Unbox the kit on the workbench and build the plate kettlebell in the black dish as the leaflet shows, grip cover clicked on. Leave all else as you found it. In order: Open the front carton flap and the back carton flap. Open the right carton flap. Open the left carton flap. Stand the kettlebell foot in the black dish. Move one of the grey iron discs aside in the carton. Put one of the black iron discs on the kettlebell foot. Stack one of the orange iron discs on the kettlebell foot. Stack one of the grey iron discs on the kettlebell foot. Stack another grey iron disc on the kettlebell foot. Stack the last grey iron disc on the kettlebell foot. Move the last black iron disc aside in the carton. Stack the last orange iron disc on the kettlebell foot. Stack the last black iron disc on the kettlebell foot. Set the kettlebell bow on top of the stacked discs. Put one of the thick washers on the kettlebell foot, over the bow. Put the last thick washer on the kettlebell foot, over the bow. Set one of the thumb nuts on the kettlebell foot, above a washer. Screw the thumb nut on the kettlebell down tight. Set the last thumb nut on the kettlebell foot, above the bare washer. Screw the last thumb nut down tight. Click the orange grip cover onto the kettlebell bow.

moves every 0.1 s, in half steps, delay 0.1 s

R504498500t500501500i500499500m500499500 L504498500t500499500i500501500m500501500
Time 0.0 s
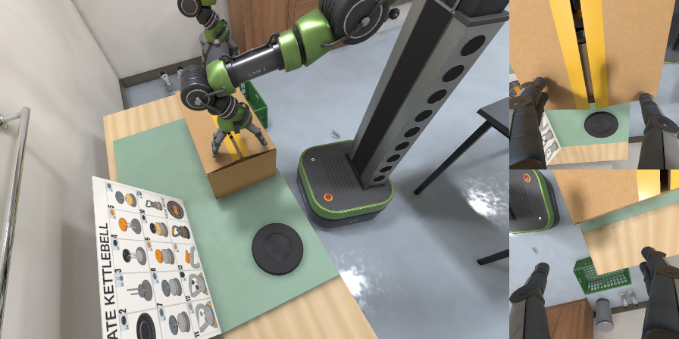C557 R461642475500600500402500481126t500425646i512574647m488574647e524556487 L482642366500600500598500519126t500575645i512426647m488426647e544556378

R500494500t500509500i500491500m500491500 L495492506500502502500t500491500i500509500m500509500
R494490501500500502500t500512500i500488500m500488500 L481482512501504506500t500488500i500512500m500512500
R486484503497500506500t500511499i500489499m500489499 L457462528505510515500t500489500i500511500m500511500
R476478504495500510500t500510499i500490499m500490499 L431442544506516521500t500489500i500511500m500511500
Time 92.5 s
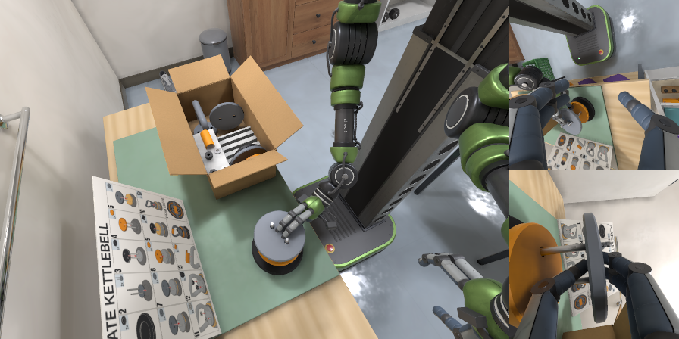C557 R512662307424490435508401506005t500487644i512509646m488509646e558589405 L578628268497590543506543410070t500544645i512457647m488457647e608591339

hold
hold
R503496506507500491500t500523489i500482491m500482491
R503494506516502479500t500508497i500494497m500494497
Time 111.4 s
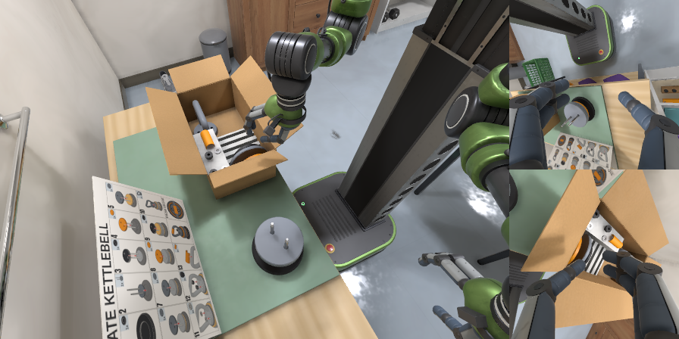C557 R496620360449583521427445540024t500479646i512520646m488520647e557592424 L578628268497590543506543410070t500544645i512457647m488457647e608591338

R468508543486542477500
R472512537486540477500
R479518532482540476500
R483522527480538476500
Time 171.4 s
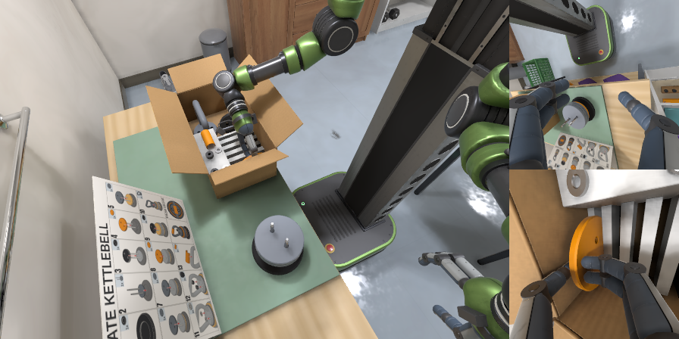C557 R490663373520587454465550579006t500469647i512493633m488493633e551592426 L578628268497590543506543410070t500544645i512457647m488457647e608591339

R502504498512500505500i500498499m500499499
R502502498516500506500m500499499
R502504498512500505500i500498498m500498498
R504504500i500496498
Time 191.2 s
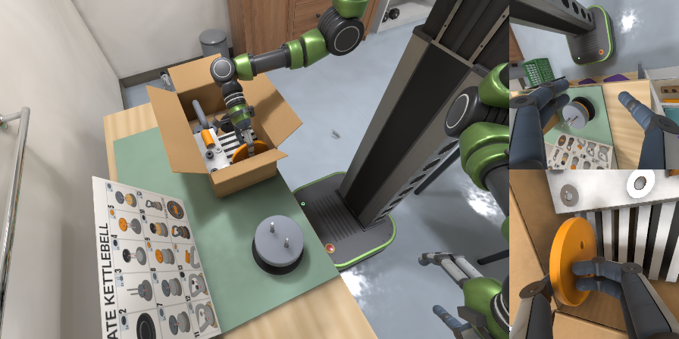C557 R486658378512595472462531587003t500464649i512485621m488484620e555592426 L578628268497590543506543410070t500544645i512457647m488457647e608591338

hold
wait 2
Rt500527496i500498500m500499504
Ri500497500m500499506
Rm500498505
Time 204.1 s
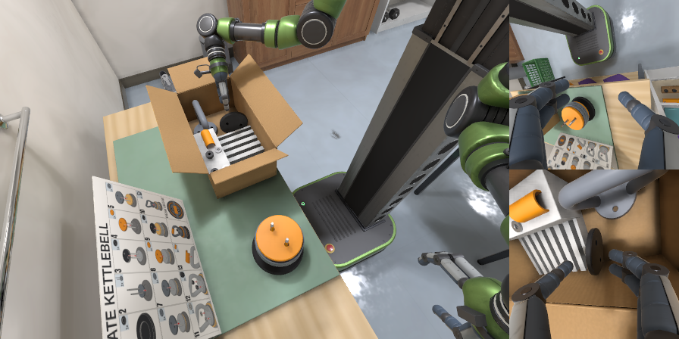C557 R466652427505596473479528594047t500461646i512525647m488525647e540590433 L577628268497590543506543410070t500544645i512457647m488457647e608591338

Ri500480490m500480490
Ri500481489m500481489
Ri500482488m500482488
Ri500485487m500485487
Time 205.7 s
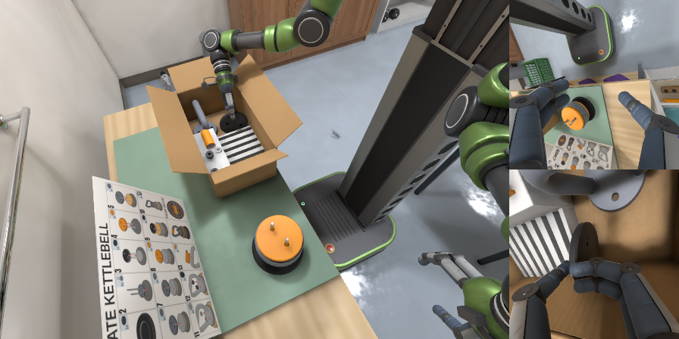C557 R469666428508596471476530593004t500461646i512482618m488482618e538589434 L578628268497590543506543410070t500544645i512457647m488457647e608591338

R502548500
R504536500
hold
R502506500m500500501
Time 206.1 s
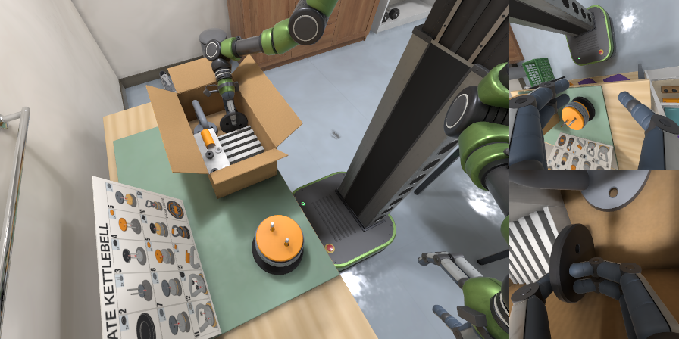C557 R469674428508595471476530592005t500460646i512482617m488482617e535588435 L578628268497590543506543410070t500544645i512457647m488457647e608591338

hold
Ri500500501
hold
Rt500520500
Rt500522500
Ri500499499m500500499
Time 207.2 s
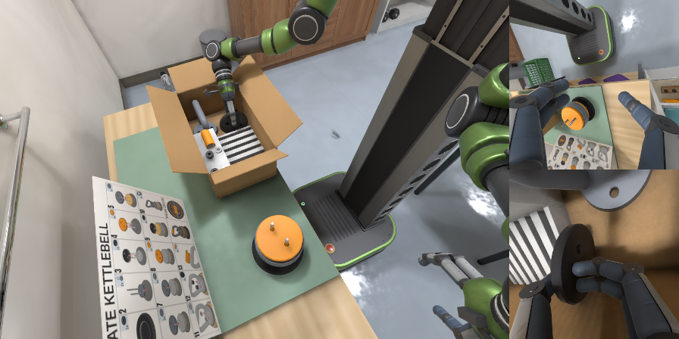C557 R469673428508595471476530592003t500465648i512485619m488485619e535588435 L578628268497590543506543410070t500544645i512457647m488457647e608591338

hold
Ri500497497m500497497
Ri500497495m500497496
Ri500496493m500496494
Ri500494492m500494493
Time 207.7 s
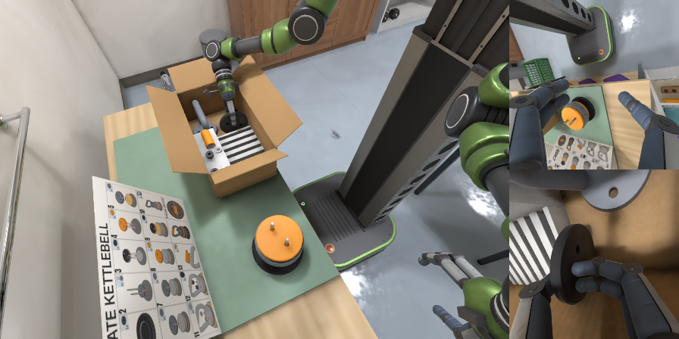C557 R469673428507595471476530592003t500465648i512485619m488485619e535588435 L578628268497590543506543410070t500544645i512457647m488457647e608591338

Ri500492491m500491492
Rt500515497i500490491m500490491
Rt500526496i500489491m500489491
Ri500489492m500489491
Ri500489493
Rm500489490
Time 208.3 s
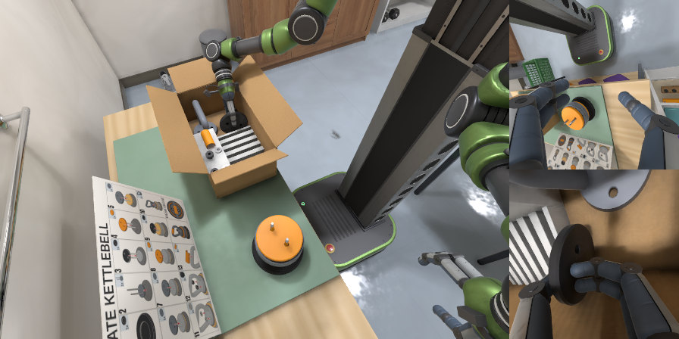C557 R469674428507595471476530592002t500464649i512483618m488484619e535588435 L578628268497590543506543410070t500544645i512457647m488457647e608591338

Rm500489489
Rm500489488
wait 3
R502470500
R502434500
R502396498504500502500
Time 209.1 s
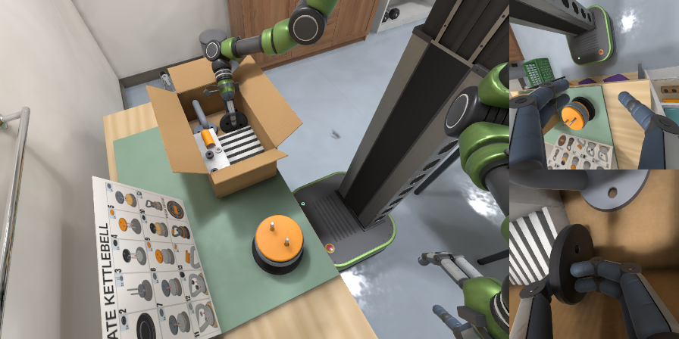C557 R469673429507596472476529593003t500464649i512483619m488484619e535589435 L578628268497590543506543410070t500544645i512457647m488457647e608591338

R502374498510500505500
R504370496523500510500
R503364494535500515500
R503370492544500522500
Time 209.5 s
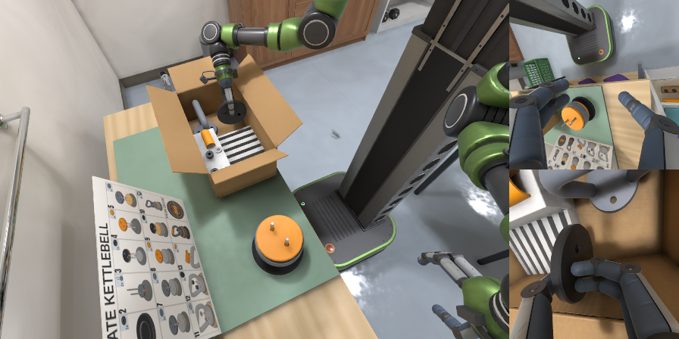C557 R469656429505597477476523594003t500463649i512483620m488483619e543591432 L577627268497590542506543410070t500544645i512457647m488457647e608591339

R501378486546498525500
R504396476544492526500
R506410464542484526500
R509428451538474524500
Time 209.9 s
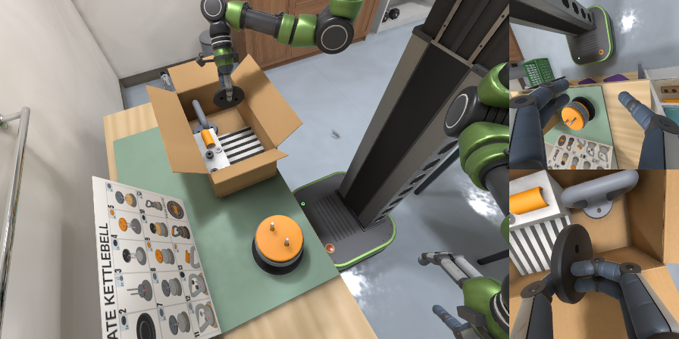C557 R469637427492600503473495596003t500463650i512483620m488483619e553592428 L577628268497590543506543410070t500544645i512457647m488457647e608591339

R510440441534468521500
R513452433530464519500
R513458429528462519500
R513462427526462519500
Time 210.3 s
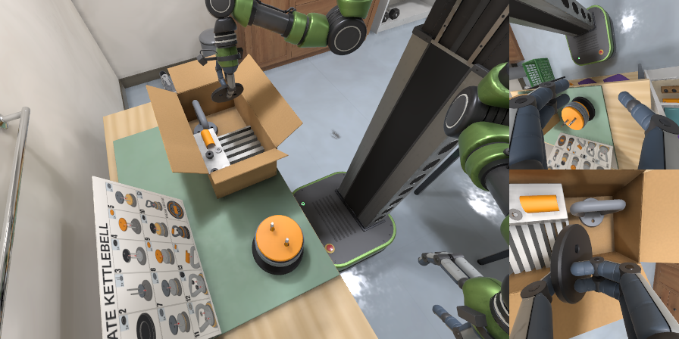C557 R470627419477595521460471587003t500463650i512483620m488483619e559592427 L578628268497590543506543410070t500544645i512457647m488457647e608591339

R515462427526462519500
R515462425526462519500
R520464422524462518500
R522468418524460518500
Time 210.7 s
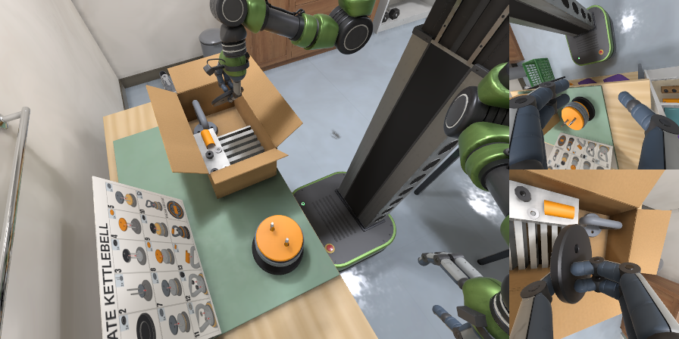C557 R471622407462588530447453571003t500462650i512483620m488483619e561592427 L577628268497590543506543410070t500544645i512457647m488457647e608591339

R525472414523460516500
R529476410523460516500
R533478405521460516500
R538484399518458518500
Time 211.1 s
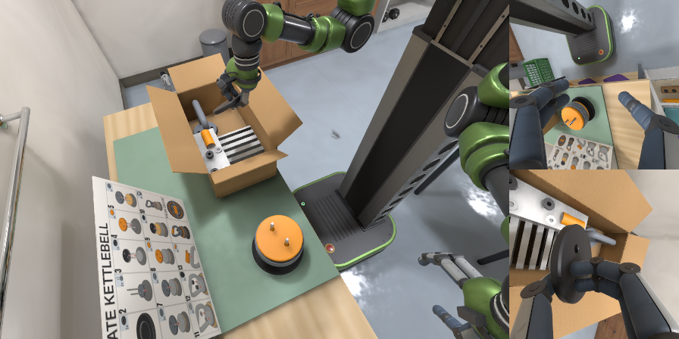C557 R474617393447579531439439550003t500462650i512483620m488483618e562592428 L578628268497590543506543410070t500544645i512457647m488457647e608591339

R543488394516458518500
R549494390512456521500
R551498386508456523500
R555500385506456525500
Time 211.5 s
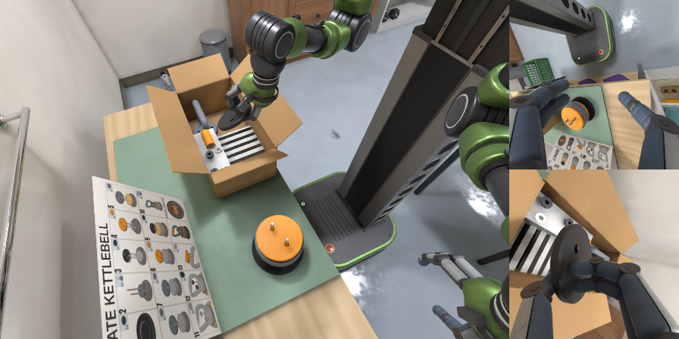C557 R480615376432569525437428528003t500462650i512483620m488482618e561592429 L578628268497590543506543410070t500544645i512457647m488457647e608591339

R555502385504456524500
R556502383504456524500
R556504383503456526500
R558508379503458528500
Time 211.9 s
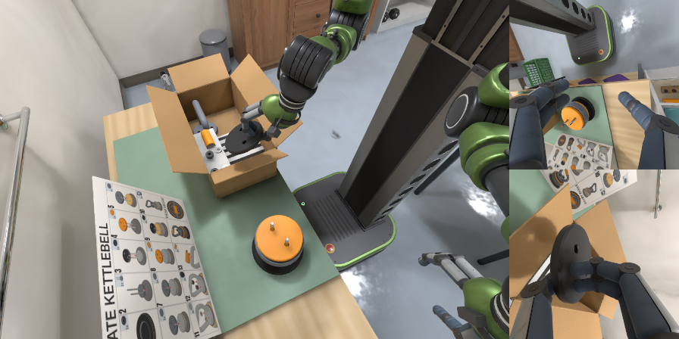C557 R488616356419558509443419511003t500462650i512482620m488482618e560592428 L578628268497590543506543410070t500544645i512457647m488457647e608591339

R560516377503460530500
R564526376501464532500
R568536378499470532500
R570544380497476534500
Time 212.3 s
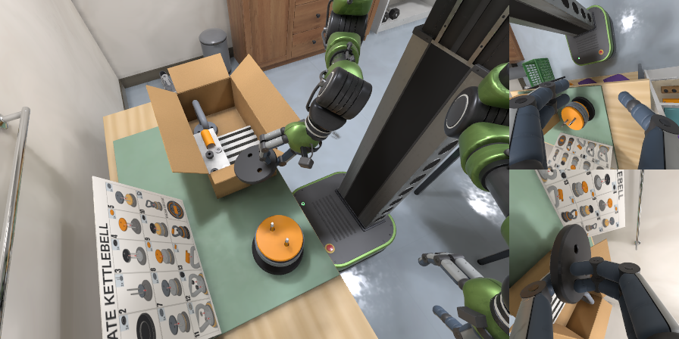C557 R497619336410543490457410497003t500462650i512482620m488482618e558592424 L578628268497590543506543410070t500544645i512457647m488457647e608591339

R570554384495480534500
R564566396493482531500
R557578411493484525500
R540586438496484516500
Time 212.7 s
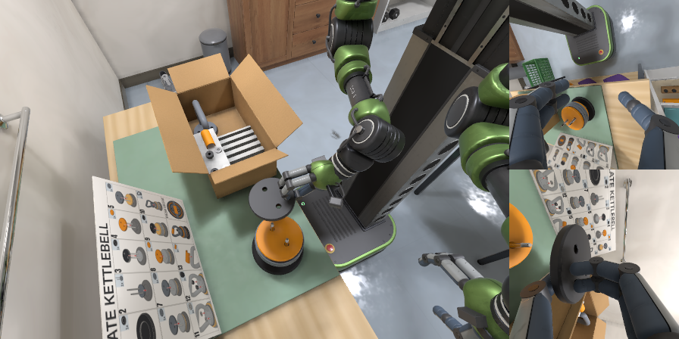C557 R508627316406525479475403495003t500462650i512482620m488482618e559591413 L578628268497590543506543410070t500544645i512457647m488457647e608591339

R526584462497486508500
R512562485
hold
hold
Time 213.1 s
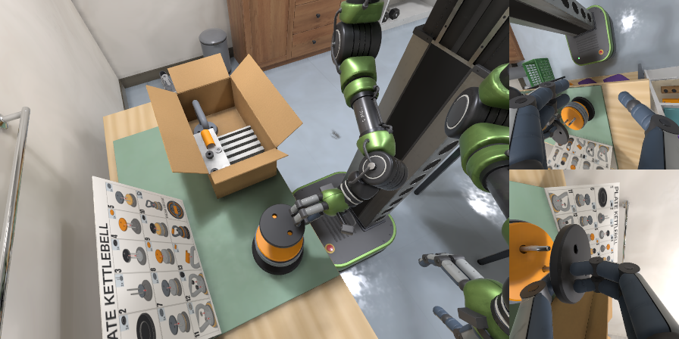C557 R513641307406517471483402495003t500461650i512482620m488482618e560589405 L578628268497590543506543410070t500544645i512457647m488457647e608591339

hold
hold
R500496502
R498502502500498500500
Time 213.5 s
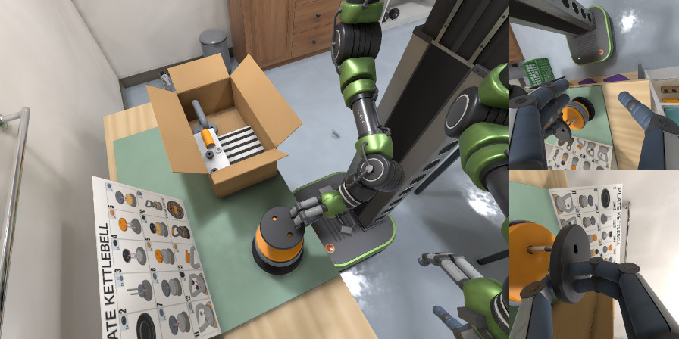C557 R513642307406518470483402495003t500461650i512482620m488482618e560589405 L578628268497590543506543410070t500544645i512457647m488457647e608591339

R492514501500496496500
R492524501
R494526501500496496500
R498524502500498498500
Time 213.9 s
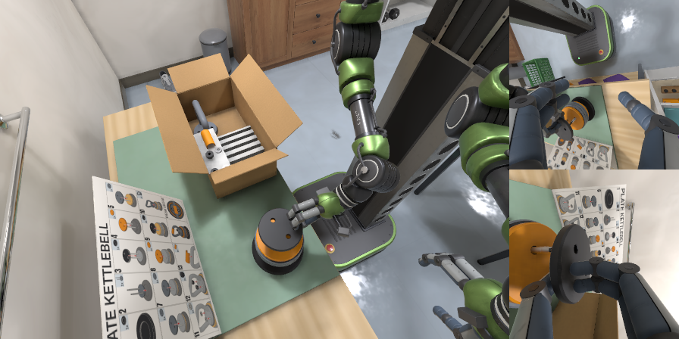C557 R512645306407520469481402494003t500461650i512482620m488482618e560589405 L578628268497590543506543410070t500544645i512457647m488457647e608591339

R502522502
R502524502
R502528504
R502524504
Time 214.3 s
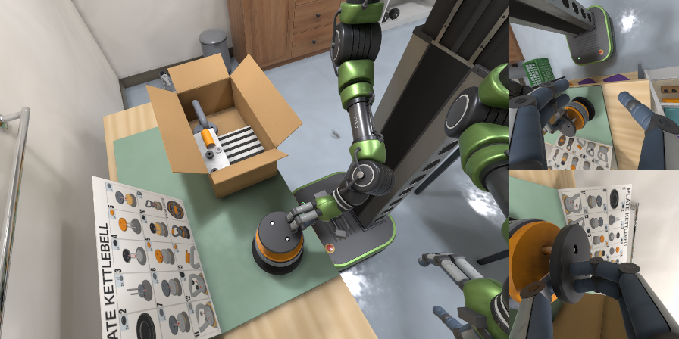C557 R512650306407521468480402494003t500461650i512482620m488482618e559589403 L578628268497590543506543410070t500544645i512457647m488457647e608591339

R502516504
hold
hold
hold
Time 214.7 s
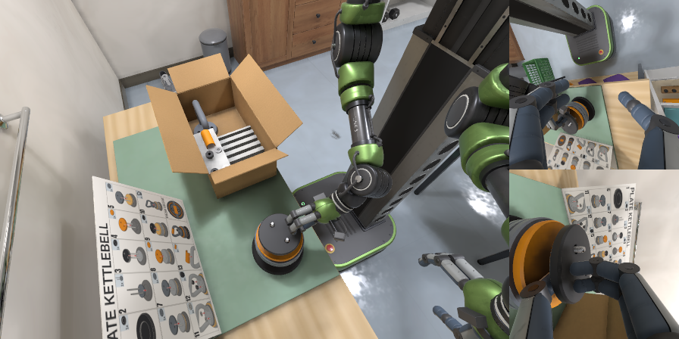C557 R512653306407521468480402494003t500461650i512482620m488482618e559589402 L578628268497590543506543410070t500544645i512457647m488457647e608591339

hold
R511500507t500515499i500500499m500500499
R523502510t500501500i500499500m500499500
R543502516t500499499i500501500m500501500
R562498522t500498499i500502500m500501500
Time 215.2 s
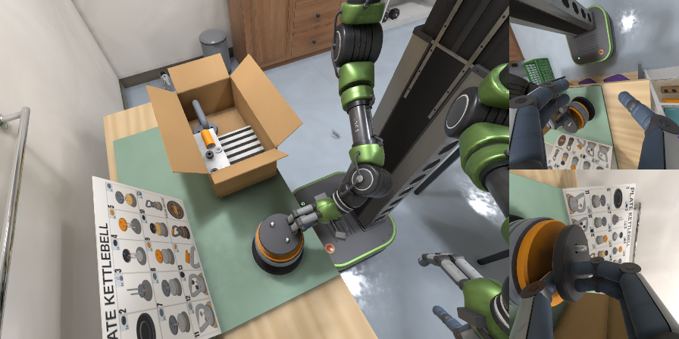C557 R513653307407520468481402494007t500459650i512483621m488483619e560589402 L577628268497590543506543410070t500544645i512457647m488457647e608591339

R579490530t500499499i500503501m500503501
R583474534t500499498i500517512m500516512
R571438535502500500500t500496496i500528518m500529520
R552404539502498496500t500500496i500535520m500540522
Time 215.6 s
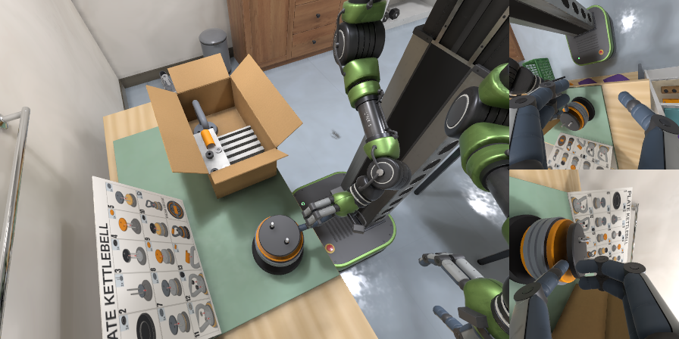C557 R525651311407520468481402494020t500455648i512492627m488492626e562590406 L578628268497590543506543410070t500544645i512457647m488457647e608591339

R517388556505496490500t500502498i500535514m500535515
R485386573506492484500t500506499i500527508m500525507
R457394590508492481500t500506500i500517504m500515503
R442404599508490479500
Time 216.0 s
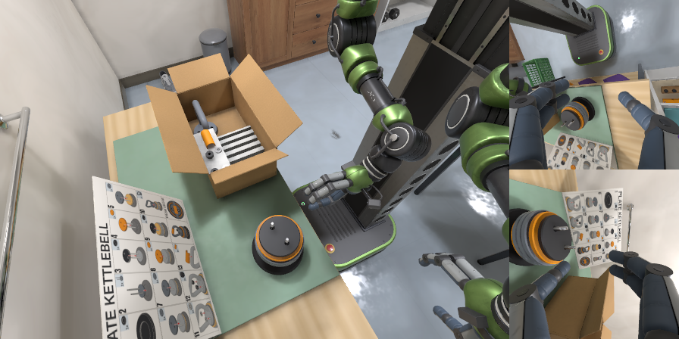C557 R528634319410527466475404491056t500458645i512531645m488531645e561592419 L578628268497590543506543410070t500544645i512457647m488457647e608591338

R433422606510492481500i500504501m500505501
R427440611508494483500
R420462617508498485500i500502500
R418478621505500486500
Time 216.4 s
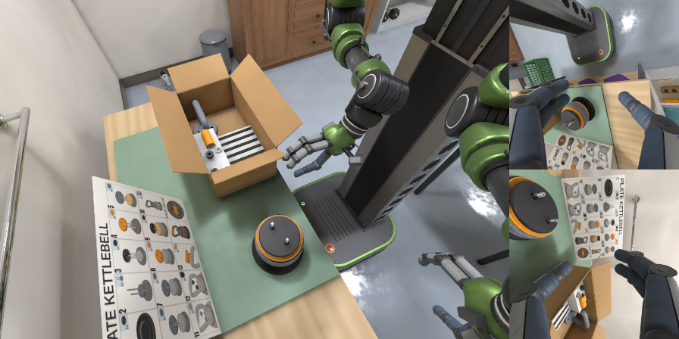C557 R517622336416539463464408484060t500460645i512537647m488537647e559591438 L578628268497590543506543410070t500544645i512457647m488457647e608591338

R418490621505500488500
R418494621505500490500
R418496619505500490500
R418496621505502490500
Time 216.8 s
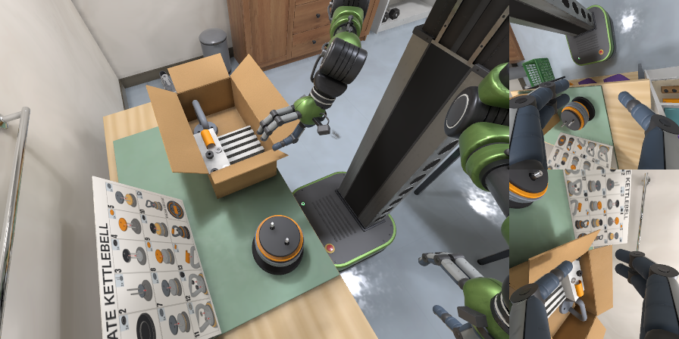C557 R503620356419547464457412481060t500460645i512538647m488538647e566588452 L578628268497590543506543410070t500544645i512457647m488457647e608591338

R418498619505502488500
R418500619505502488500
R418506619505502488500
R418512619505502490500
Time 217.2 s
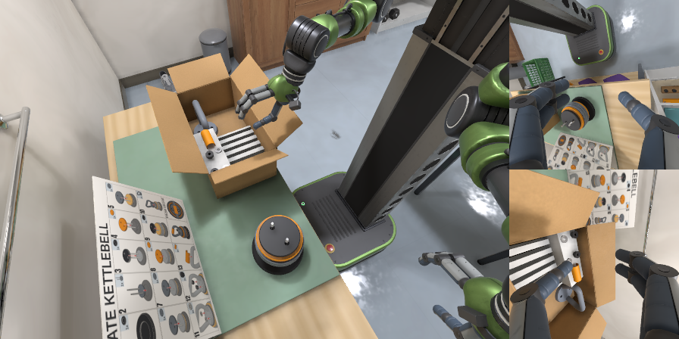C557 R490620375423553465451415479060t500460645i512538647m488538647e582585453 L578628268497590543506543410070t500544645i512457647m488457647e608591338

R418522619505502490500
R420530617505500492500
R422542617505500492500
R424550615505500494500
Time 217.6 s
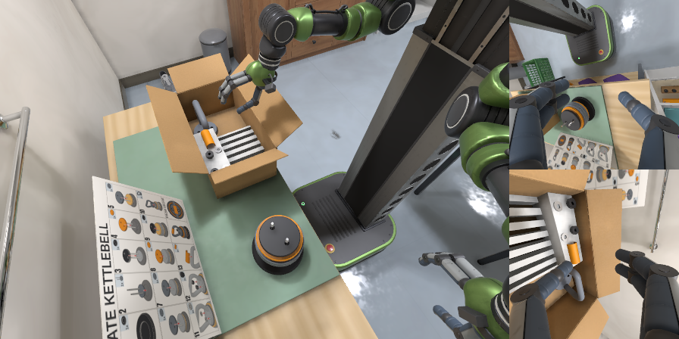C557 R476624394426558466447419477060t500460645i512538647m488538647e589586439 L578628268497590543506543410070t500544645i512457647m488457647e608591338

R427558613505502494500
R429560614505502494500
R429562612505502492500
R431562610505502492500
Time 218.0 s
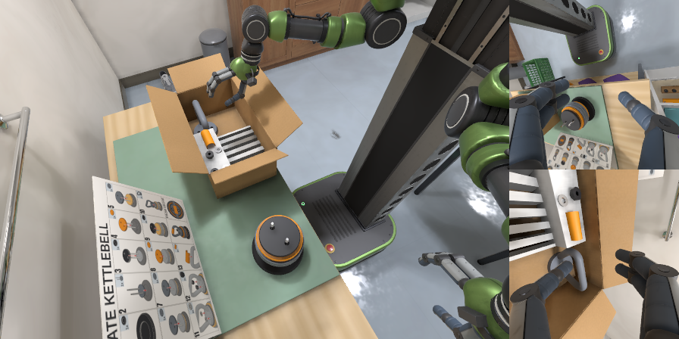C557 R464633412428561467444421475060t500460645i512538647m488538647e582589428 L578628268497590543506543410070t500544645i512457647m488457647e608591338

R436556600
R445548585505502494500
R464532557
hold
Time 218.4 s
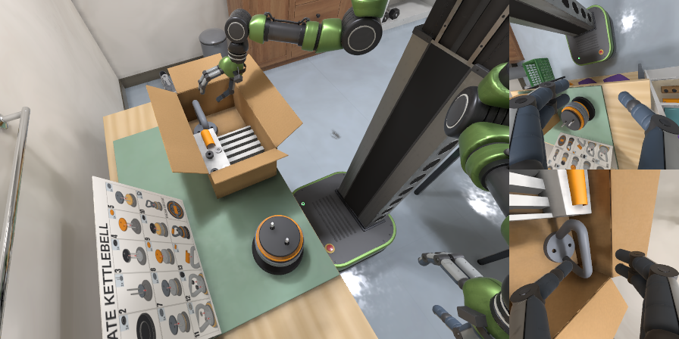C557 R454642428430564469441423474060t500460645i512538647m488538647e569591425 L577628268497590543506543410070t500544645i512457647m488457647e608591338

hold
hold
hold
hold
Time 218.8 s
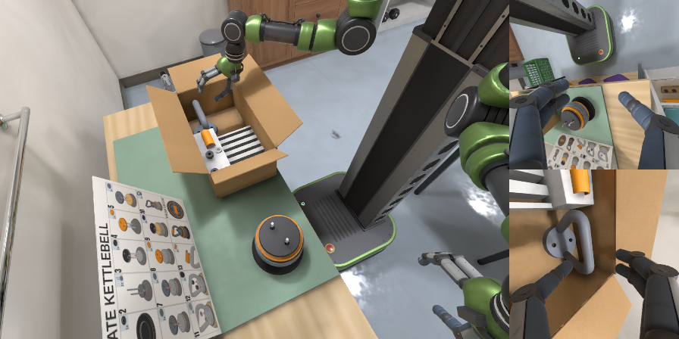C557 R453644430430565469441424474060t500460645i512538647m488538647e566592425 L578628268497590543506543410070t500544645i512457647m488457647e608591338

R488520497t500508500i500495500m500495500
R475544491498498502500t500511500
R465562487t500505500i500495500m500495500
R461566484t500505500i500495500m500495500
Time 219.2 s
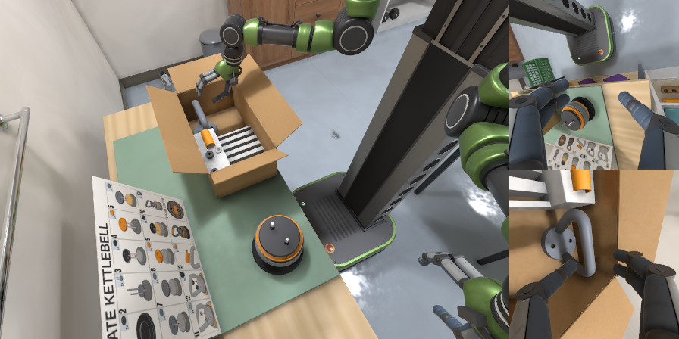C557 R450648429430564469441423474049t500468645i512534647m488534647e564592426 L578628268497590543506543410070t500544645i512457647m488457647e608591338

R463556484i500495500m500495500
R465546485i500498500m500498500
R467536485t500510498i500492499m500493499
R469530485t500503499i500497499m500498499
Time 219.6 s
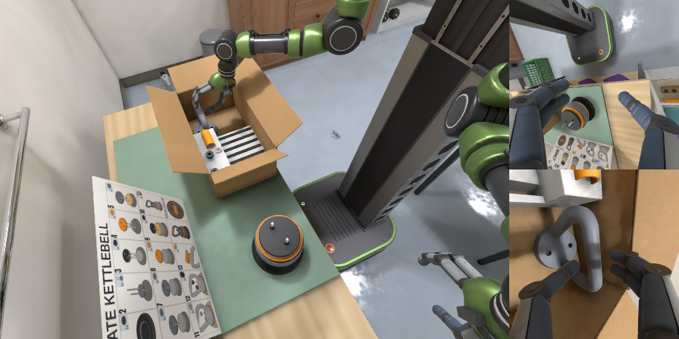C557 R444657427430564468441423474041t500471645i512530647m488530647e557592427 L577628268497590543506543410070t500544645i512457647m488457647e608591338

R479520490t500498500i500499500m500499500
Rt500495501
hold
hold
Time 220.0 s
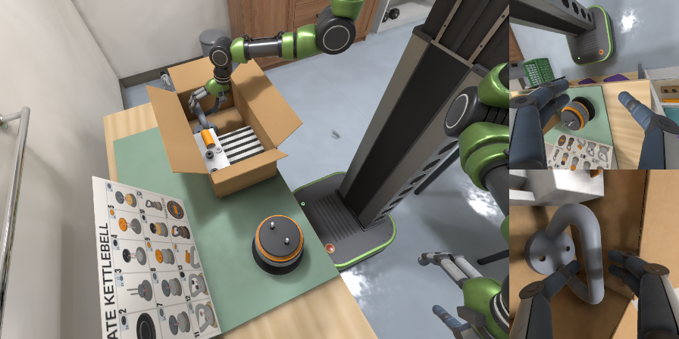C557 R440661425430564468441423474038t500472645i512527647m488528646e552592428 L577628268497590543506543410070t500544645i512457647m488457647e608591338

hold
Rt500504500i500495500m500495500
hold
R500500500t500505500i500495500m500495500
Rt500504500i500495500m500495500
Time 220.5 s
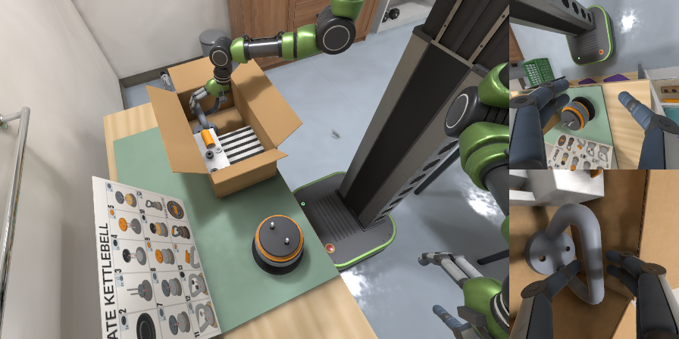C557 R440661425430564468441423474032t500475645i512524647m488524646e552592428 L578628268497590543506543410070t500544645i512457647m488457647e608591338

Rt500504500i500495500m500495500
Rt500504500i500495500m500495500
Rt500504500i500495500m500495500
Rt500504500i500495500m500495500
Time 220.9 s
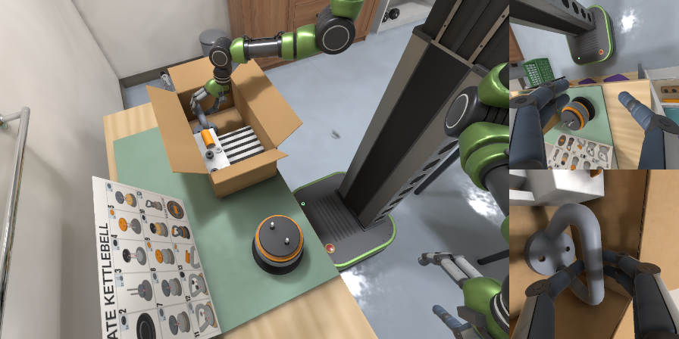C557 R440661425430564468441423474022t500480645i512518647m488518646e552592428 L578628268497590543506543410070t500544645i512457647m488457647e608591338

Rt500499500i500495500m500495500
Rt500505498i500496498m500496498
Rt500518492i500487494m500487494
Rt500529485i500479490m500479490
Rt500531483i500476488m500477489
Rm500477489
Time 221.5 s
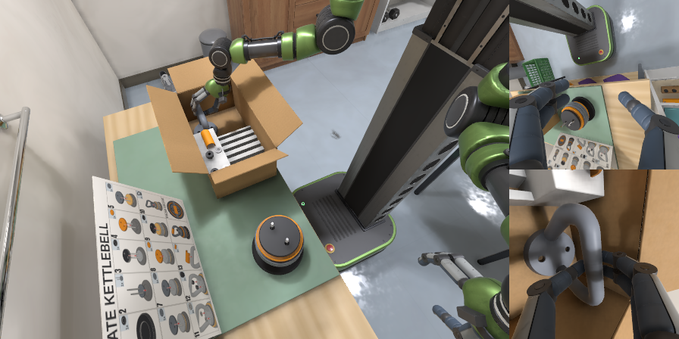C557 R440661425430564468441423474015t500483644i512515646m488515646e552592428 L577628268497590543506543410070t500544645i512457647m488457647e608591338

hold
hold
R508468503
R510442505
R510412505
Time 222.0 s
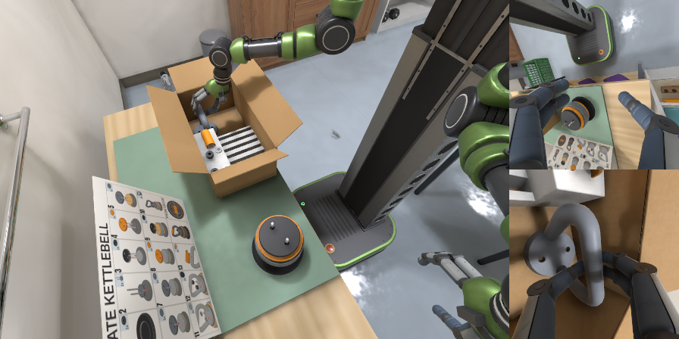C557 R441660425431565468441424474014t500482644i512513645m488513645e552592428 L577628268497590543506543410070t500544645i512457647m488457647e608591339

R510394503t500530484i500479490m500479490
R514372497
R517360492500502502500
R520352484500504502500
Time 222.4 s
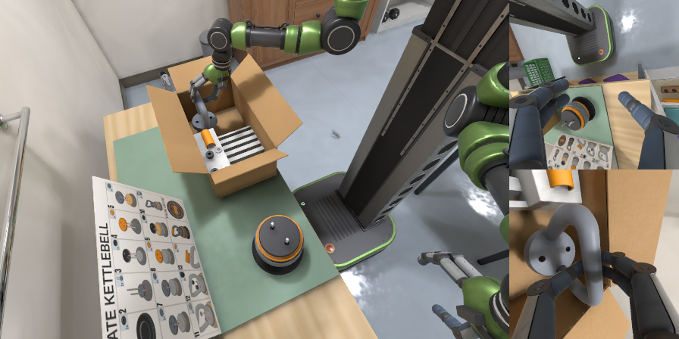C557 R442644425430564469441423474014t500482644i512513645m488513645e556592427 L577627269497590542506543410070t500544645i512457647m488457647e608591339

R521352474500506500500
R527360452500510500500
R533374429500516500500
R540400401500522502500
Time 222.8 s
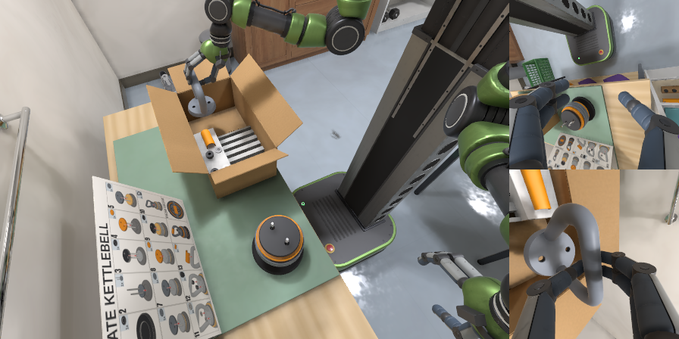C557 R445622420429565472440424476014t500482644i512513645m488513645e558592427 L577627269498590543506543410070t500544645i512457647m488457647e608591339

R544426382500526502500
R547448368500528500500
R550458362500530500500
R550464362500532500500
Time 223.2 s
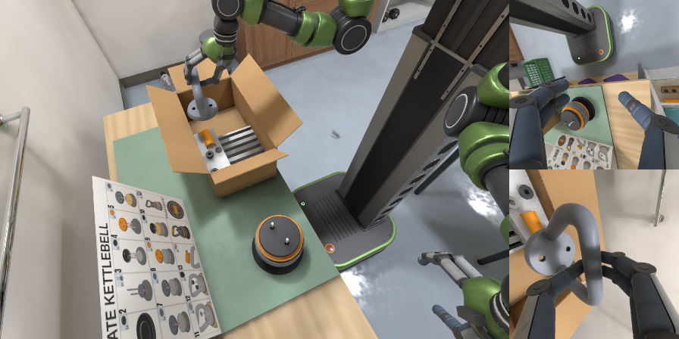C557 R451611402425565483437424485014t500482644i512513645m488513645e561592427 L577628268497590543506543410070t500544645i512457647m488457647e608591339

R550466362498532502500
R548466362498532502500
R550466362498530502500
R550466362496530504500
